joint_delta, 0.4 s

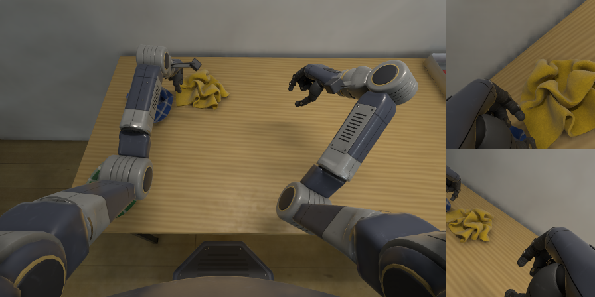R joints -8 33 36 99 27 -97 -31, 541 -205 1013, 12 35 -93, 93 29 23, 21, tips 15 21 124, 15 72 125, 6 43 75, -10 40 66, -21 39 60. L joints -1 46 -6 56 2 -63 4, 690 156 903, 2 -1 -100, -100 3 -2, 14, tips 15 -27 124, 15 -68 125, 6 -43 74, -10 -40 66, -22 -39 60. Torso joints 635. Base. Head 0 60. Camera 101 0 1479, 49 0 -87, 0 -100 0

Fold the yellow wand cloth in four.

R576493530456571392434499t500500500i500500500m500500500r500500500l500500500 L507511504385507600485502t500502500i500498500m500500500r500500500l500500500 B500500500 E500500
